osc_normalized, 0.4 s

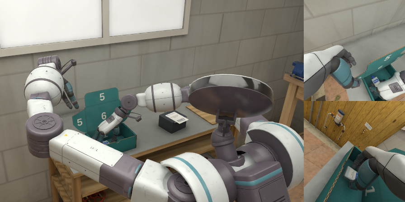R 810 104 852, 14 7 -99, -2 100 7, 45, tips 20 17 153, 30 82 155, 6 83 155. L 925 214 1053, -37 -34 -87, -93 11 35, 55, tips 21 -21 153, 30 -95 155, 6 -96 155. Base. Camera -423 693 1784, 73 -51 -45, -55 -83 5

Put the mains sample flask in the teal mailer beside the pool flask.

[-0.010, -0.115, 0.523, 0.000, 0.000, 0.000, -0.18, 0.006, -0.046, 0.000, 0.000, 0.114, 0.000, 0.000, 0.111, 0.000, 0.000, 0.000, 0.000, 0.000, 0.000, 0.000, 0.07, 0.000, 0.000, 0.000, 0.000, 0.000, 0.000, 0.000, 0.000, 0.000, 0.000, 0.000, 0.000]
